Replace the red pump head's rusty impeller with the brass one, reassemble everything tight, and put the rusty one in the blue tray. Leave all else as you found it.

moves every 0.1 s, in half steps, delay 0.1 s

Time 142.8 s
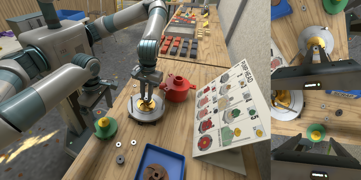C542 R460627339500600500464500407128e408565272 L510627367500600500414500551024e522538449

R498566504 L498502504500630500500e516538502
R499572503 L499502503500644500500
R498570504 L499502503500646500500e513538499
R499564503 L499502503500646500500
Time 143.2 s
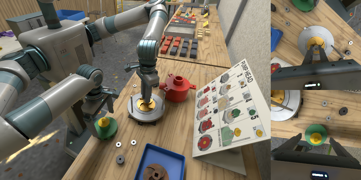C542 R460638339500600500464500407128e409570271 L509627367500600500468500595024e524543449

R498550501 L499502503500646500500e512536500
R498536501 L499502503500646500500
R499520503 L499502503500646500500e509532499
R499510503500500500460 L498502501500646500500
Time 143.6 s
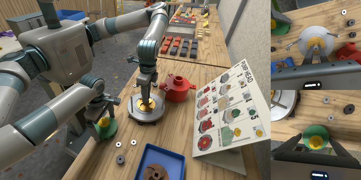C542 R459647339500600500464500407128e409576271 L510627367500600500550500587024e526548450

R499502503500500500460 L498502501500646500500
R499498503500500500460 L498502501500648500500e508532497
R499498503500500500490 L498502501500648500500
R498498501500500500490 L498502501500646500500
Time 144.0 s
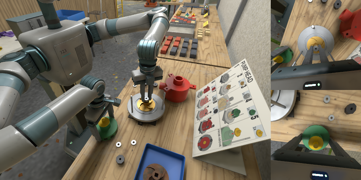C542 R459647339500600500464500407116e409577271 L510627368500600500598500520024e528553450

R498498501500500500490 L498502501500646500500e505526497
L498502501500646500500
L498502501500646500500
L497502502500646500500e503524493
